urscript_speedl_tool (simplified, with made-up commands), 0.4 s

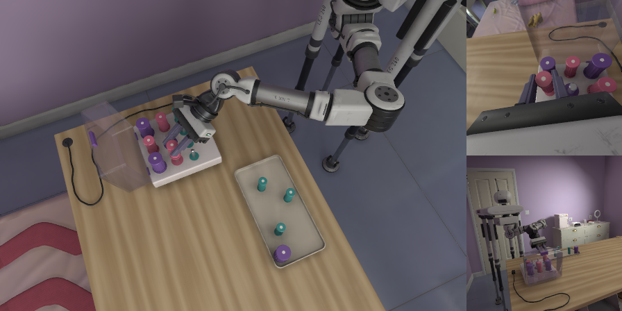R -164 823 385, -65 61 -45, -57 1 82, 29. Base. Camera 959, 0 92 40, 100 0 0

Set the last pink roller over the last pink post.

speedl(in_tool([-0.057, 0.002, 0.046, 0.00, 0.00, 0.00]), a=5)
rq_move(254)
set_base([0.000, 0.000, 0.000])
